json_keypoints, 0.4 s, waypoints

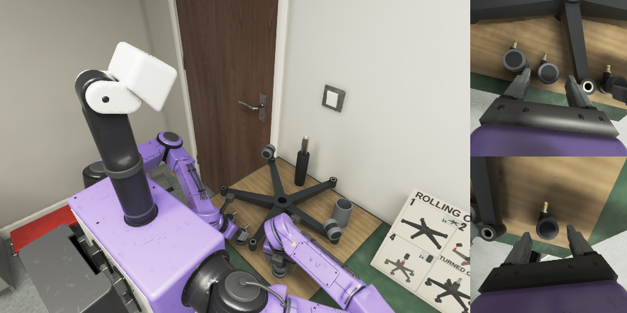R 356 -164 90, 20 6 -98, 31 -95 0, 70. L 350 20 92, 59 -2 -81, -3 -100 0, 70. Base. Camera -94 -414 904, 57 55 -62, 68 -74 -3
{"right": {"points": [331.5, -171.9, 207.7, 341.4, -121.3, 90.4, 369.6, -206.8, 90.5]}, "left": {"points": [279.4, 22.6, 189.1, 348.4, -24.7, 92.0, 351.5, 65.3, 92.1]}, "base": [0.0, 0.0, 0.000]}

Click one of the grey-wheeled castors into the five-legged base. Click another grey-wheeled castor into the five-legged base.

{"right": {"points": [339.3, -167.0, 148.3, 349.1, -116.2, 31.1, 377.2, -201.7, 30.8]}, "left": {"points": [301.2, 21.0, 128.7, 369.9, -26.9, 31.6, 373.7, 63.2, 31.8]}}
